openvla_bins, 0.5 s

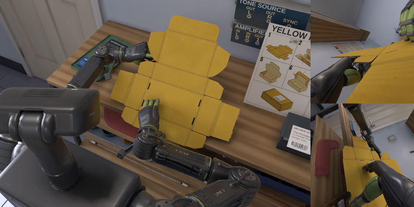R 4 61 1134, 44 11 89, -38 -88 29, 96, tips 15 -13 123, 21 104 125, 3 107 125, -13 107 122, -28 104 102. L 15 -159 1240, 87 29 41, -49 33 81, 0, tips 33 -78 95, 29 -109 121, 5 -40 64, -10 -38 59, -22 -37 54. Base. Camera 1704, -6 -64 -76

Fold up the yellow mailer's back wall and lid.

130 127 132 67 107 151 255 128 129 127 128 129 128 128 128 128 128 128 128 128 128 128 123 141 130 126 126 139 0 128 128 128 128 128 128 128 128 128 128 128 128 128 128 128 128 128 128
